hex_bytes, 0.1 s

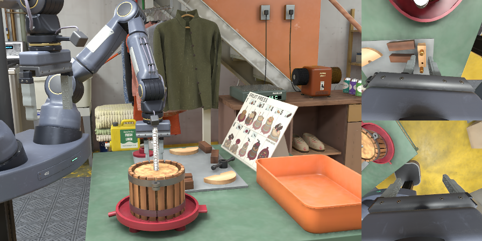R -276 160 859, 0 100 0, -34 0 -94, 110. L -94 413 1311, 1 100 0, -100 1 -5, 33. Base. Camera 1314, 0 22 98, 100 2 0

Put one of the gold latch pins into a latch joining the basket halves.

80080080080080080000080F805863800800800B28800800800
